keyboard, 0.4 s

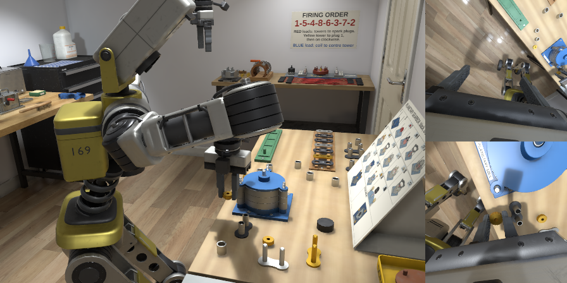R 27 467 864, 0 100 1, 92 0 -39, 26. L -33 137 1342, 0 100 0, 24 0 -97, 110. Base. Camera 1366, -1 35 94, 100 3 0

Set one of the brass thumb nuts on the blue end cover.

R> d4 r35 w5 q42 x26
